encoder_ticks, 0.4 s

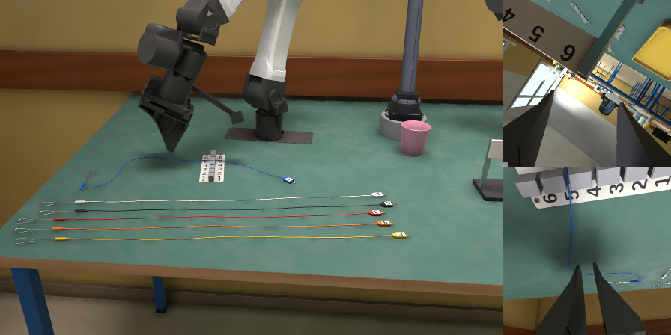R joints -38 -17 139 36 108 33, 235 -471 43, 11 -47 -88, 96 27 -2, 15. L joints -50 -41 149 34 30 -23, 278 342 127, 86 -33 -39, 17 91 -39, 75. Camera 1077 -160 435, -88 -16 -45, -17 98 0
1621,1850,3625,2455,3271,2423,15,1483,1577,3738,2440,2388,1790,75

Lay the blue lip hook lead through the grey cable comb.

1649,1851,3449,2633,3282,2451,49,1483,1577,3738,2440,2388,1790,75
